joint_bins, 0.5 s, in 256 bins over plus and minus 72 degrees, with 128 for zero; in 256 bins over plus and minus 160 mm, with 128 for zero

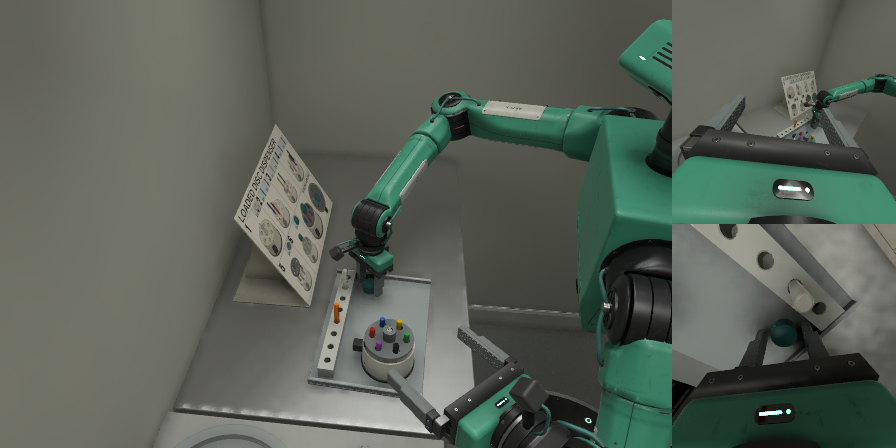R joints 81 22 -102 94 -100 75 18, 564 -47 825, 0 0 -100, 83 -56 0, 52. L joints 0 36 66 137 -72 83 -15, 357 428 1217, 80 -59 -7, -60 -80 -3, 110. Torso joints 635. Base. Camera 330 859 1777, 26 -73 -63, -95 -31 -2

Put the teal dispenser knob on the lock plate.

128 128 128 128 129 129 127 72 128 128 128 128 128 128 128 255 128 128 128 128
